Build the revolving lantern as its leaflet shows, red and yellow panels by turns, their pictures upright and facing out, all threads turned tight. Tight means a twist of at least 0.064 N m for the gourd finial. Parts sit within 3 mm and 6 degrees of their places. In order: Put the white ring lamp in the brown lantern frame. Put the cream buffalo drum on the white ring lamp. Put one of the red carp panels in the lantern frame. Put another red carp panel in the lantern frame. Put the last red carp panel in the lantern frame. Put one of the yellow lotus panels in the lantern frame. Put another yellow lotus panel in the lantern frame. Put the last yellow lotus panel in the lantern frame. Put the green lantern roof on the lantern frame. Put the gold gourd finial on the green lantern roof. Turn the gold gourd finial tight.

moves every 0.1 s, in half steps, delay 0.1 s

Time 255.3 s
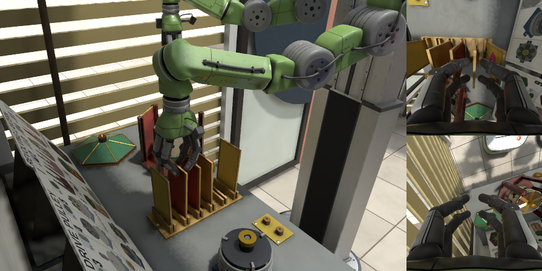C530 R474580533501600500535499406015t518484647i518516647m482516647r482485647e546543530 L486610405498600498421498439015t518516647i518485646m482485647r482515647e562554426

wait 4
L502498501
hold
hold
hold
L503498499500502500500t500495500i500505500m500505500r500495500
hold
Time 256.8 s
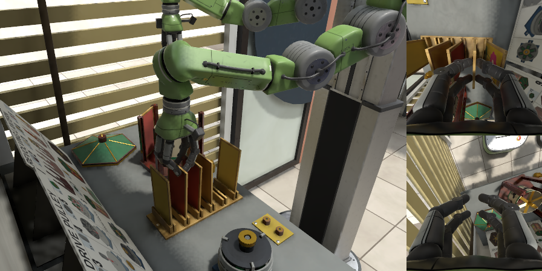C530 R474580533501600500535499406015t518484647i518516647m482516647r482485647e546543530 L486610405498600498420498440002t518509647i518491647m482491648r482509648e562554426

L504474500t500484491i500523487m500525486r500476486
L504456500t500478487i500531480m500532479r500468479
L502440501i500530481m500531480r500469480
L500418504
L496400507
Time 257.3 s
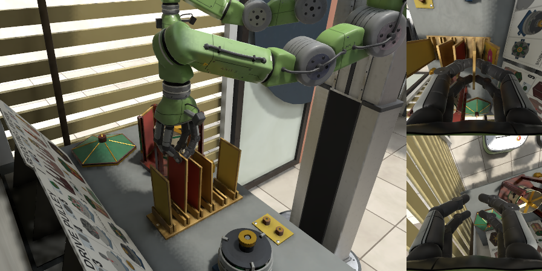C530 R474580533501600500535499406015t518484647i518516647m482516647r482485647e546543530 L486597405498600498420497440000t518507646i518492646m482493646r482507646e561549426

L485388517
L472386529500506500500
L464404538500530500500
L461430543501556498500
L459452547501570498500
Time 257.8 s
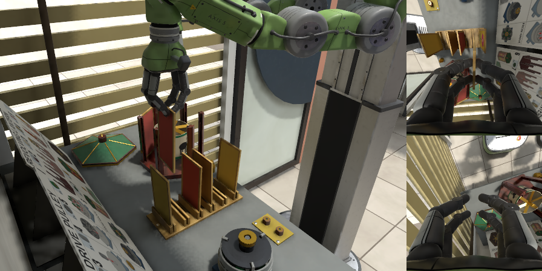C530 R474580533501600500535500406015t518484647i518516647m482516647r482485647e546543530 L477570414498600499407498464000t518507646i518492646m482493646r482507646e552532428

L462466546500572500500
L471474546500570500500
L480476546500568500500
L493476546502566501500
L504476546502566501500
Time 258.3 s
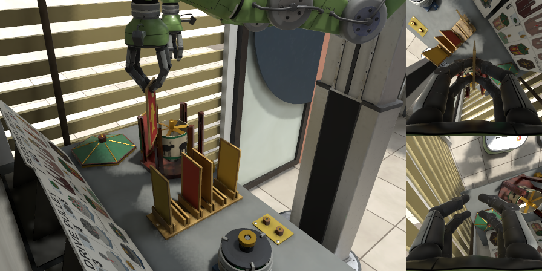C530 R474580533501600500535499406015t518484647i518516647m482516647r482485647e546543530 L470564426499600500402499522000t518507646i518492646m482493646r482507646e546520434

L515478547500568500500
L525478548500572500500
L532480549500574500500
L534484548500572500500
L534490548500564500500e521498521
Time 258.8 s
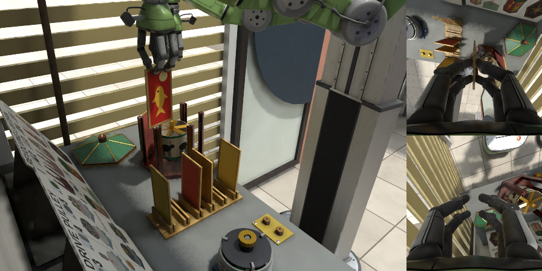C530 R474580533501600500535499406015t518484647i518516647m482516647r482485647e546543530 L475559440499600501437499578000t518507646i518492646m482493646r482507646e551516440

L533498543501556498500e517502520
L525510535499548497500e514506516
L519518525498540499500e510514512
L513522515500530500500
L510520507501522498500
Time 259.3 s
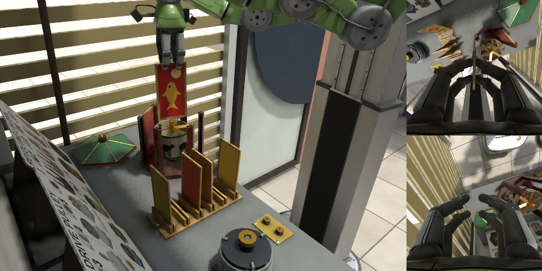C530 R474580533501600500535499406015t518484647i518516647m482516647r482485647e546543530 L481562448499600500475500597000t518507646i518492646m482493646r482507646e556519444

L505514503501514498500
L504510500500508500500
hold
hold
hold
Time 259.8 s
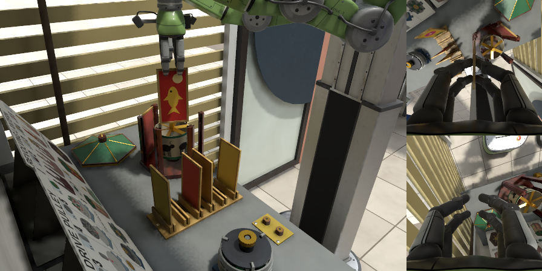C530 R474580533501600500535499406015t518484647i518516647m482516647r482485647e546543530 L481565449500600500482500598000t518507646i518492646m482493646r482507646e556520444

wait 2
L504506497
L504514497499502502500
L503518499
L504518500
L504520500
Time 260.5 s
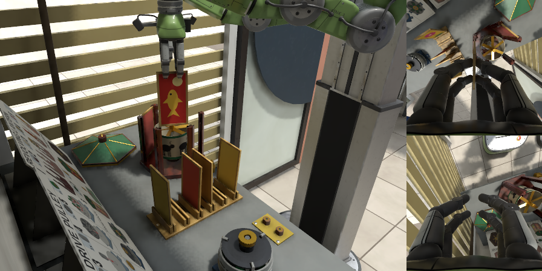C530 R474580533501600500535499406015t518484647i518516647m482516647r482485647e546543530 L481568449500600500483500598000t518507646i518492646m482493646r482507646e557523444

L503522499
L503532499
L504548497
L503566499
L503580499
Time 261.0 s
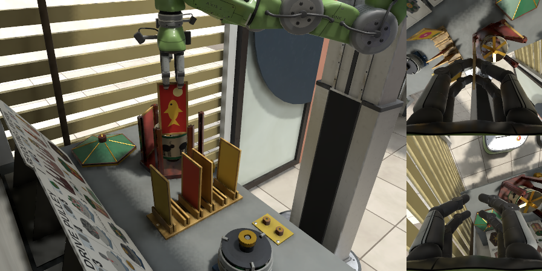C530 R474580533501600500535499406015t518484647i518516647m482516647r482485647e546543530 L481580449500600500482500598000t518507646i518492646m482493646r482507646e557530444

L504588500
L504588500
L503582499
L503572499
L504552497
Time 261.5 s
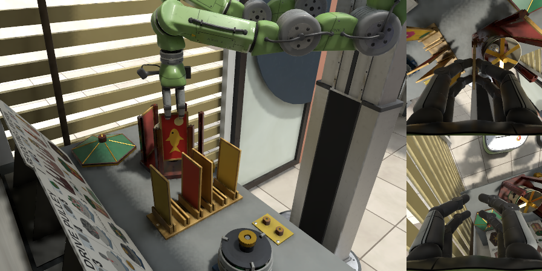C530 R474580533501600500535499406015t518484647i518516647m482516647r482485647e546543530 L481603449500600500483500598000t518507646i518492646m482493646r482507646e558542444

L505534498
L503520499
L503514499
hold
hold
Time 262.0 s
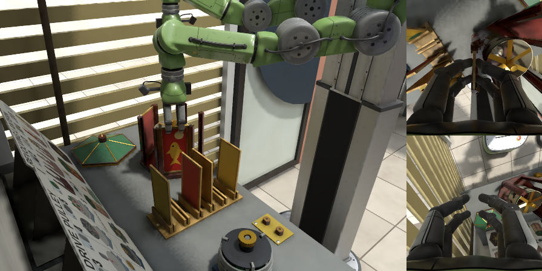C530 R474580533501600500535499406015t518484647i518516647m482516647r482485647e546543530 L481609449500600500483500598000t518507646i518492646m482493646r482507646e559544444

hold
Lt500490495i500516492m500516492r500484492
Lt499500500i500501500m500501500r500499500
Lt500501500i500499500m500499500r500501500
Lt500501500i500499500m500499500r500501500
L503488499t500501499i500498499m500499499r500501499
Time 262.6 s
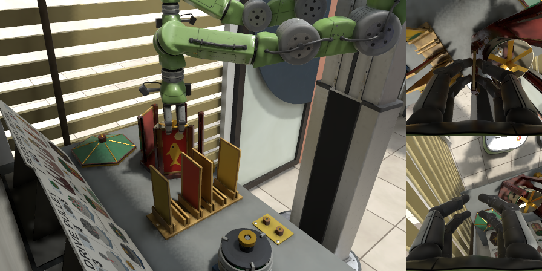C530 R474580533501600500535499406015t518484647i518516647m482516647r482485647e546543530 L481609448499600500483500598003t518509646i518490646m482490647r482509647e559544444

L503476499t500502499i500498499m500498499r500502499
L504468497500494500500t500506500i500494500m500494500r500506500
L505466494500484500500i500496500
L508472484500474500500t500503501i500497501
L511480474500464500500m500499500
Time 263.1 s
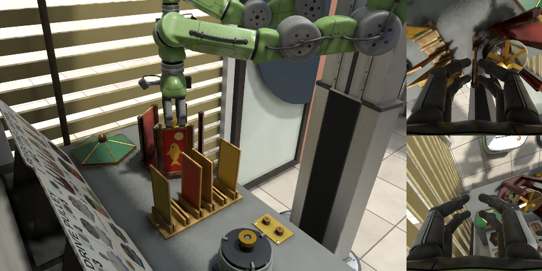C530 R474580533501600500535499406015t518484647i518516647m482516647r482485647e546543530 L481602448499600500475500597014t518515646i518485646m482485647r482515647e559542444

L513488464500450500500
L515492456500440500500
L516494454501432498500
L516496454501428498500
L516498454498428499500
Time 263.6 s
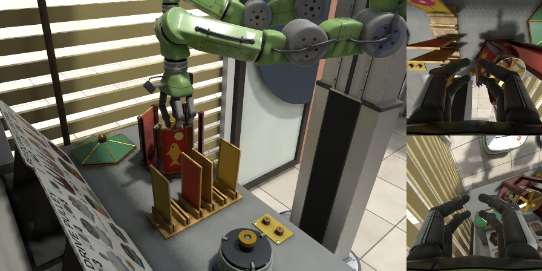C530 R474580533501600500535499406015t518484647i518516647m482516647r482485647e546543530 L485599436500600500424500566014t518515647i518485647m482485647r482516647e562545439

L517500457498430499500
L517500457500430500500
L515500456500430500500
L515502456501428498500
L516502454501428498500
